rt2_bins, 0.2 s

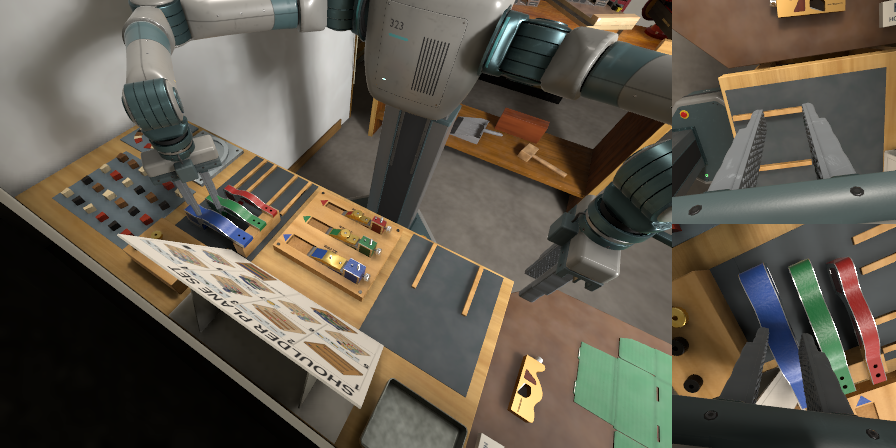R 637 -256 98, -1 1 -100, -84 54 1, 33. L 492 407 169, 0 0 -100, 100 -2 0, 40. Base. Camera 870 210 649, -51 -28 -81, -51 86 3

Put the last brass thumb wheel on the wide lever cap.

0 157 106 131 128 129 142 189 128 128 128 128 128 128 176 128 128 128
